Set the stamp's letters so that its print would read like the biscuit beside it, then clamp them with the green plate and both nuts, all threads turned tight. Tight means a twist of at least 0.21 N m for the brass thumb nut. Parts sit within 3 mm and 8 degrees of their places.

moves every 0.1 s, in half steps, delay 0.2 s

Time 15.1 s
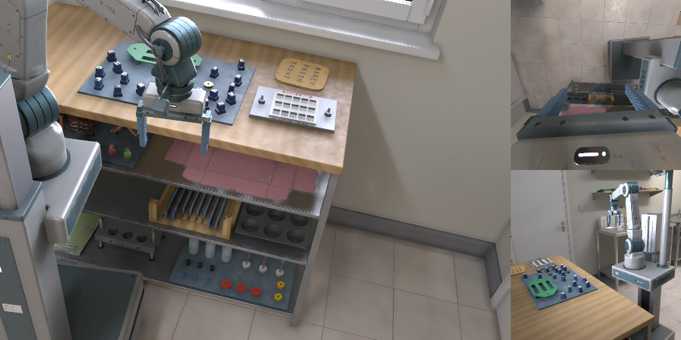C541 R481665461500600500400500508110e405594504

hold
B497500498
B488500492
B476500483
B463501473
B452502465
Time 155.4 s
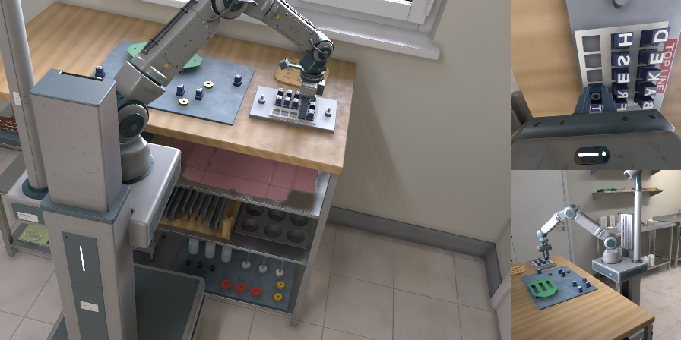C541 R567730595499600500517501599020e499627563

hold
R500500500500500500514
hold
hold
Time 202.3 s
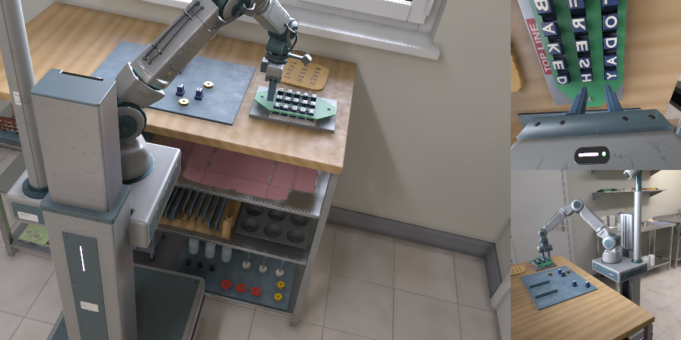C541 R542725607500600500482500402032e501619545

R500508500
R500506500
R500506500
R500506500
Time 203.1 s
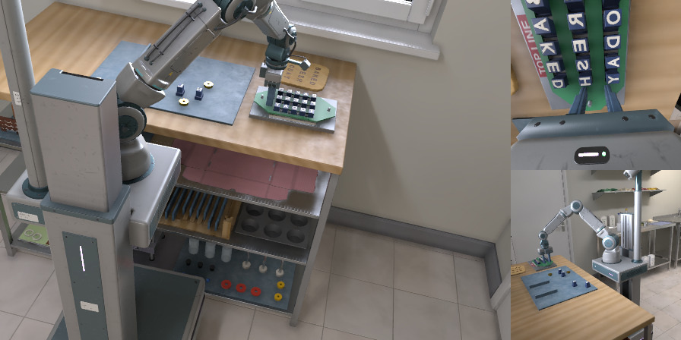C541 R542729607500600500482500402032e502621546

hold
R500496500
R500490500500500500505
R500482500
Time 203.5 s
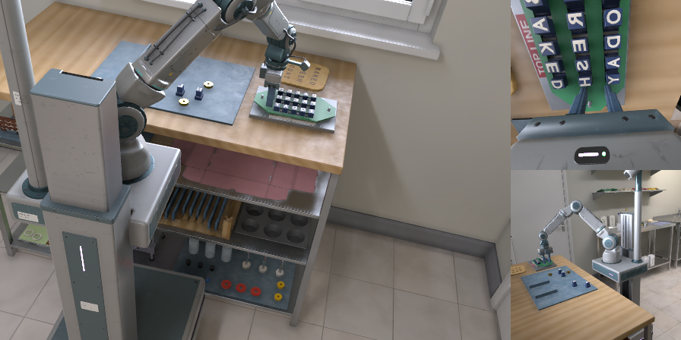C541 R542729607500600500482500402032e502621547

R500474500
R495458503500498500500
R485444506500494500500
R455448521500490500500
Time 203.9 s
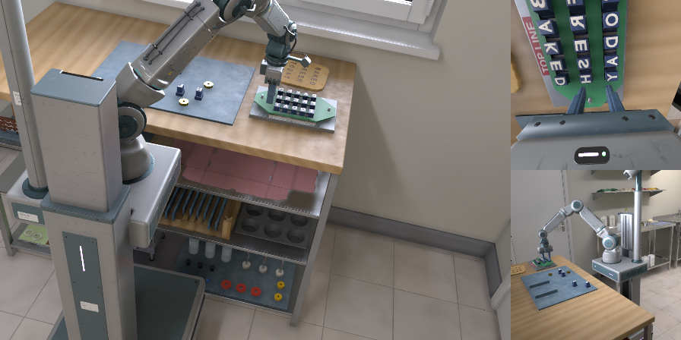C541 R542725607500600500482500402037e501619546

R425464536500486500500
R403484546500484500500
R398496549500484500500
R398504549500484500500
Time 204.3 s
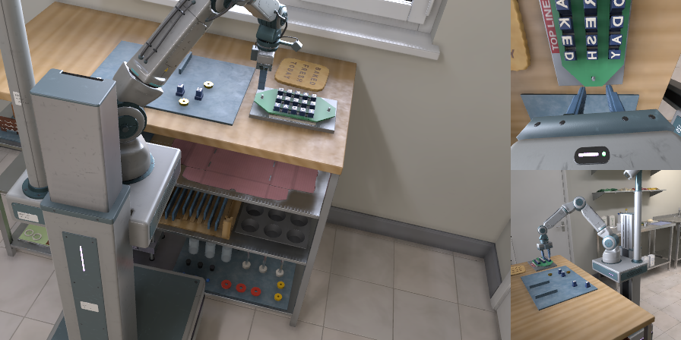C541 R534717611500600500489500401037e495614545

R398508549499484502500
R398516547499486502500
R403524544500486500500
R418530538500486500500
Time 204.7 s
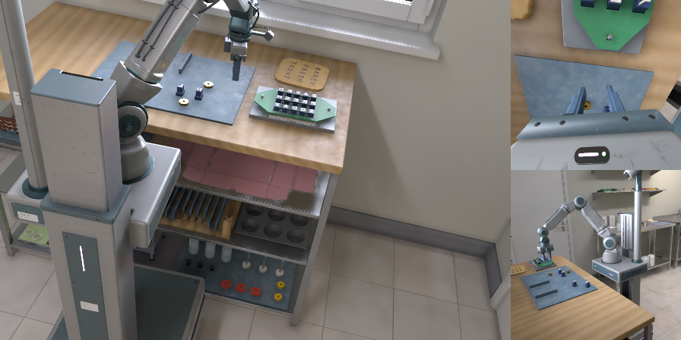C541 R510717622500600500501500400037e488612550

R435528531500488500500
R456522519
R473514512500496500500
R487506506
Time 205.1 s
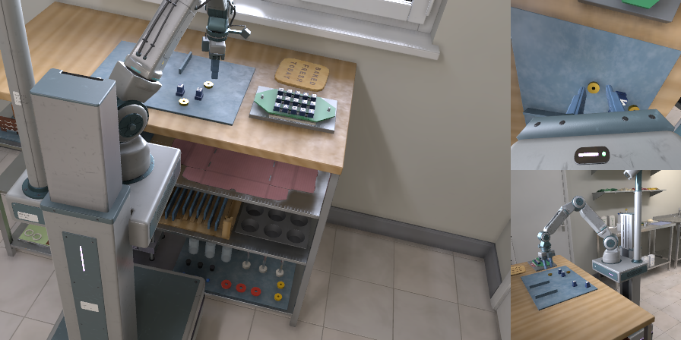C541 R494723630500600500510500401037e484613558

hold
hold
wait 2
R501508498
R499518497
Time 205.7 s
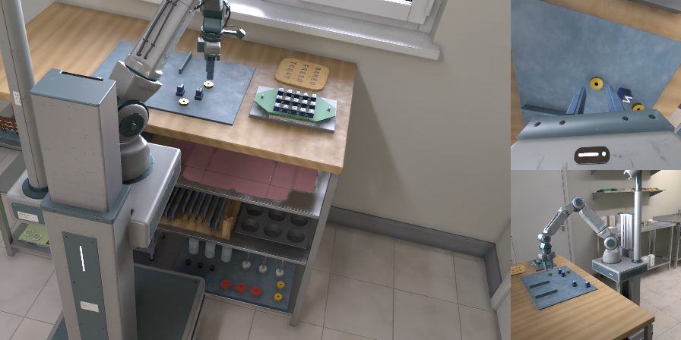C541 R492724631500600500511500401037e484614560

R499528497
R498532499
R500536500
R500536500
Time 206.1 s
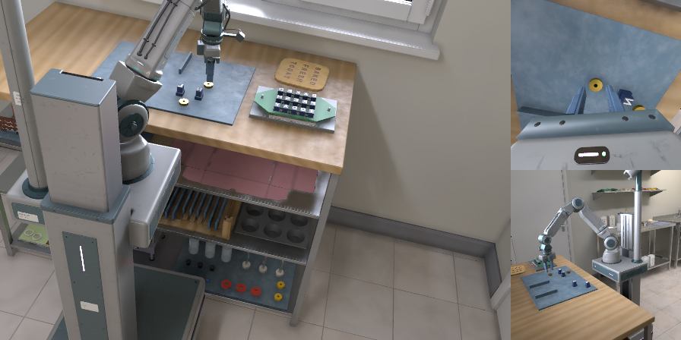C541 R492727631500600500511500401037e484615561

R500530500
R498524499
hold
hold
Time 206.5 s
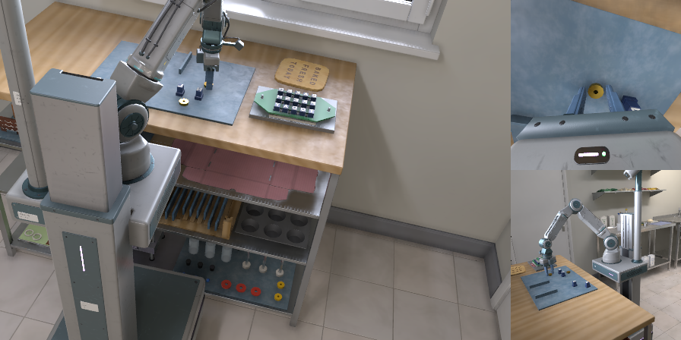C541 R492734631500600500511500401037e486618564

hold
R501502498500500500463
hold
hold
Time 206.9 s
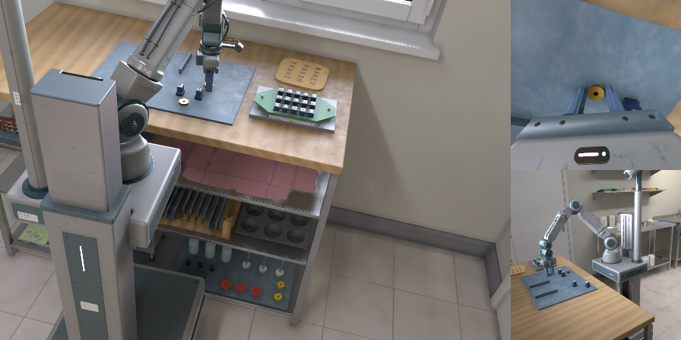C541 R492736631500600500511500401037e486619565

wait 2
R500494500
R500482500
R500458500
R503440499
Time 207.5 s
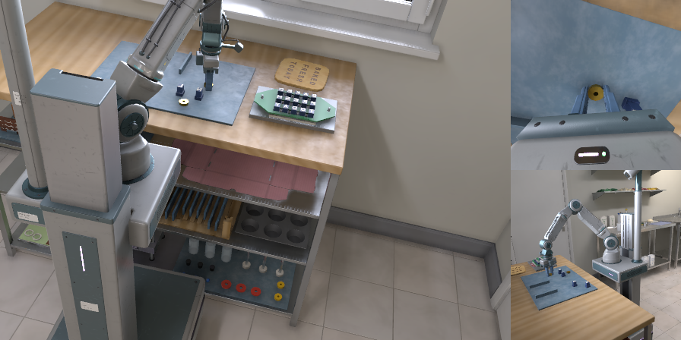C541 R492735631500600500511500401027e486618565

R520430492500494500500
R541432484500488500500
R570454472500486500500
R590482464500484500500
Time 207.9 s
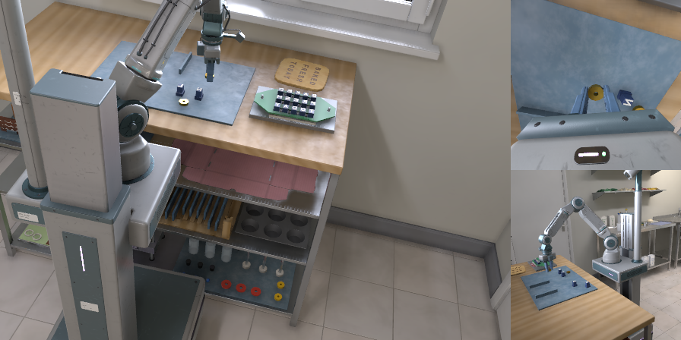C541 R493725630500600500512500401027e484614559

R600502459499482502500
R602506458500482500500
R600508457500482500500e549520467
R597510460501484498500e548522469
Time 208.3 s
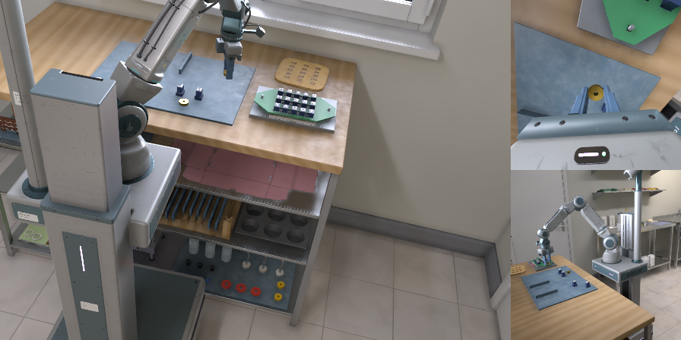C541 R509719623500600500524500403027e489613552

R585514465500486500500
R568512472501488498500
R544510481500492500500
R527506488500494500500
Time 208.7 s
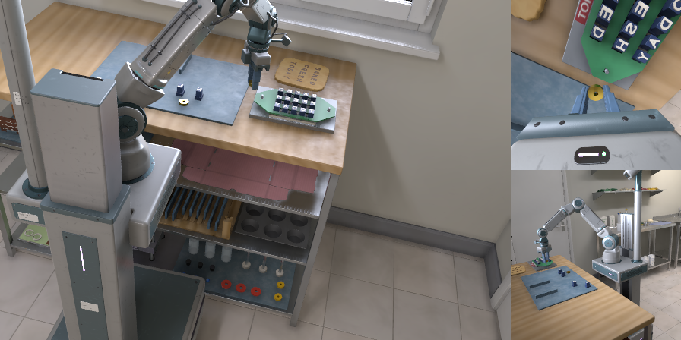C541 R529721615500600500535500406027e499617546

R513504494
hold
hold
R499500502
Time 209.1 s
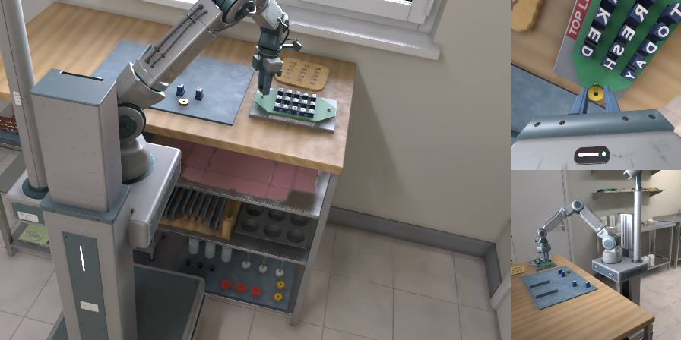C541 R536723612500600500539500408027e502620544

hold
hold
R500502500
R500506500
R500512500
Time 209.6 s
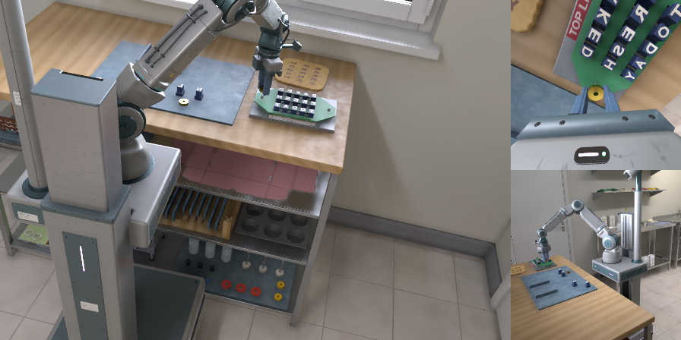C541 R536723612500600500539500408027e502620544

R499514502
R497514501
R497512501
R500510500
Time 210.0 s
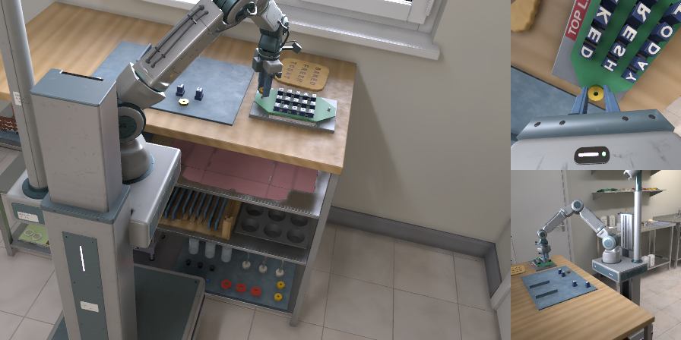C541 R536725612500600500539500408027e503620545

R500506500
hold
R500502500
hold
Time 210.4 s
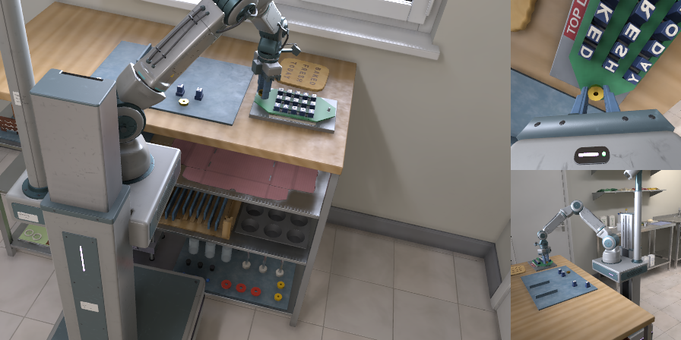C541 R536727612500600500539500408027e504621545

hold
R500502500
R500504500
R500506500
R499506502
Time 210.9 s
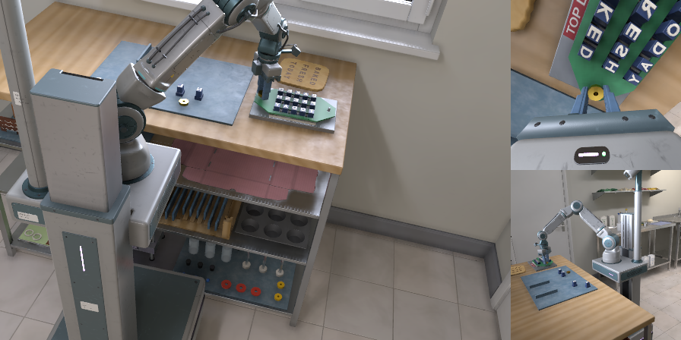C541 R536728612500600500539500408027e504621545

hold
R499504502500508500500
R499504502500544500500
R499504502500584500500
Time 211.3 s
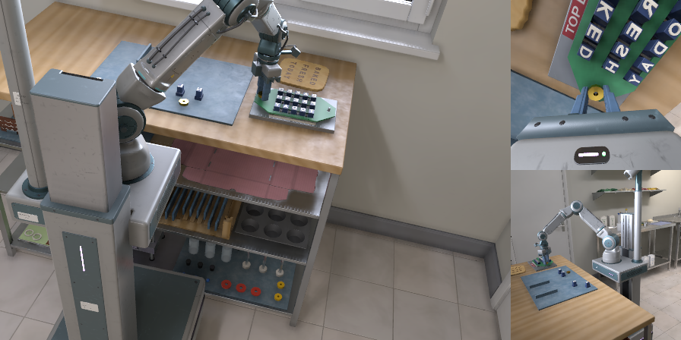C541 R536728612500600500539500408027e504622546

R499504502500606500500
R500504500500612500500
R500504500500614500500
R500504500500614500500
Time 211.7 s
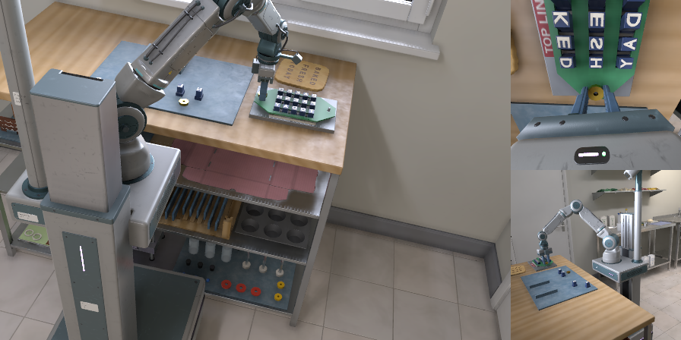C541 R536728612500600500483500401027e501620549

R500502500498614499500
R499502502498614499500
R499502502500614500500
R500502500500614500500
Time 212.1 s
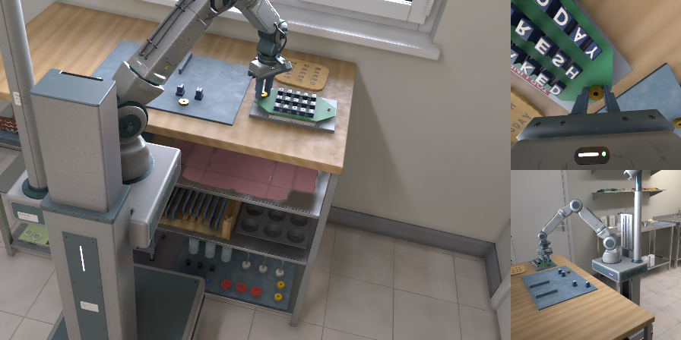C541 R536728612500600500418500443027e495618554

R500502500500612500500
R500502500500612500500
R500502500500612500500
R500502500500612500500
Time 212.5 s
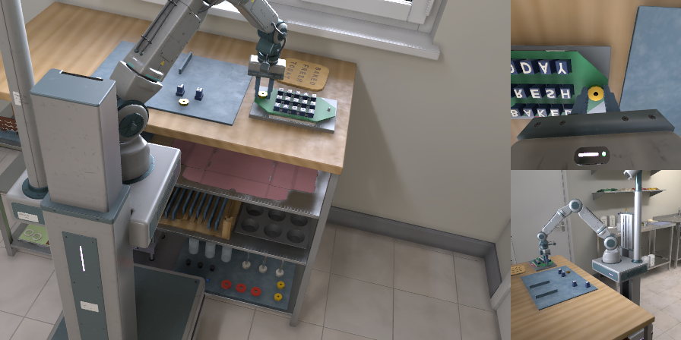C541 R536728612500600501402500518027e489617559

R500502500500612500500
R500502500500612500500
R502502501500612500500
R502502501500612500500
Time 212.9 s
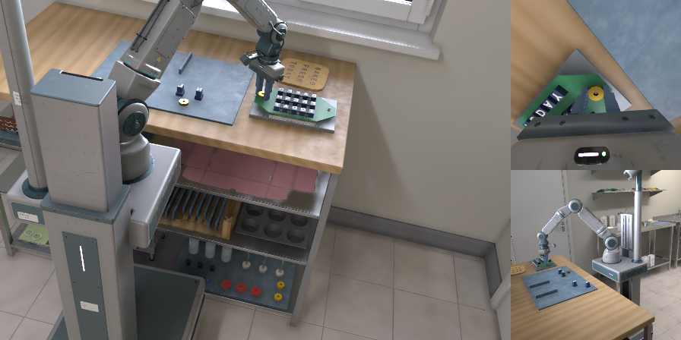C541 R535728612500600501435500576027e484617564

R502502501500612500500
R502502501500612500500
R500502500500612500500
R500502500500612500500e482508524
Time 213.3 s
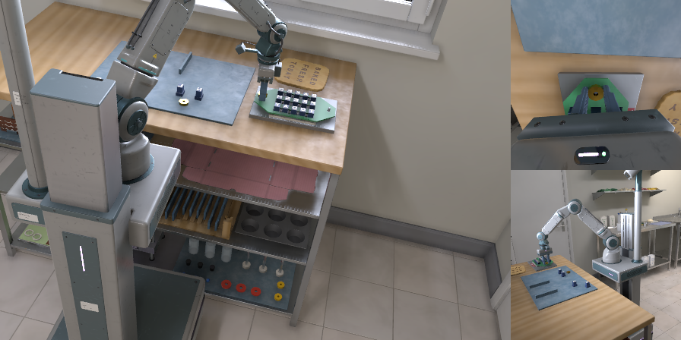C541 R535728612500600501518499598027e479618569

R500502500500612500500
R502502501500612500500
R502502501500612500500
R502502501500612500500
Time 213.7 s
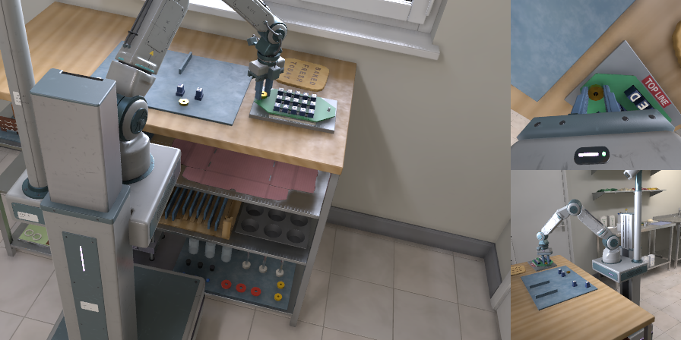C541 R535728612500600501576499565027e474619574

R502502501500612500500
R502502501500604500500
R502500501500568500500
R502500501500528500500
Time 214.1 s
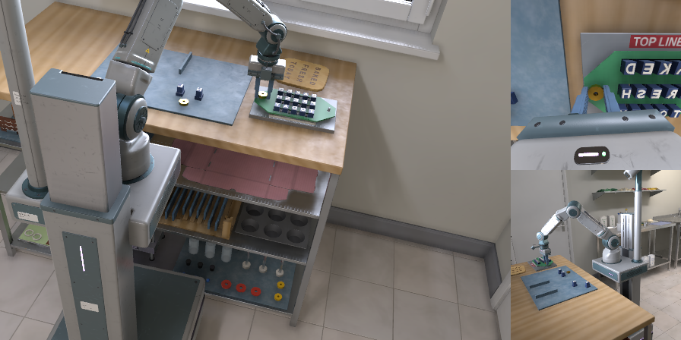C541 R535729613500600500598500482027e469622580

hold
hold
R502502501500500500510
hold
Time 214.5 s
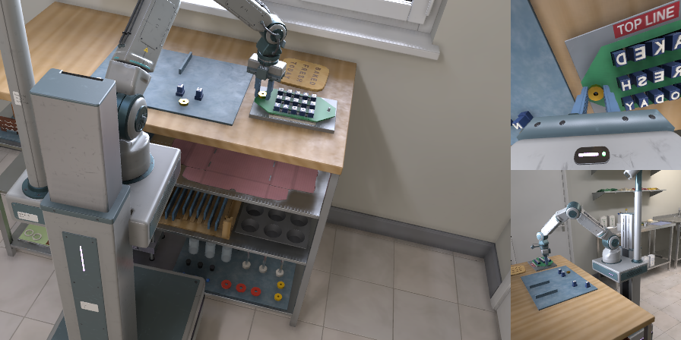C541 R535729613500600500592500462027e467623582

hold
hold
R499498497500492500500
R501498498500456500500
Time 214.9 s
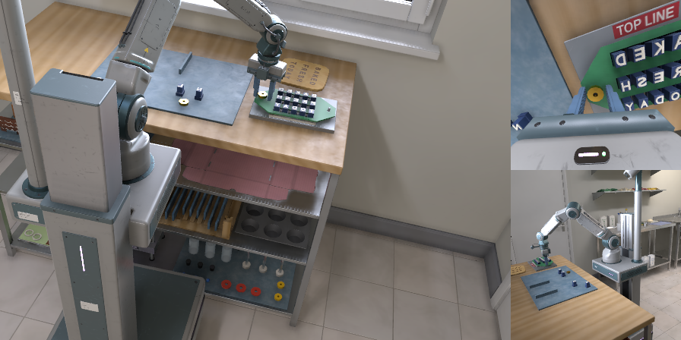C541 R536729613500600500592500462037e467623582

R500500500500414500500
R500500500499392502500
R500500500499388502500
R500498500500388500500
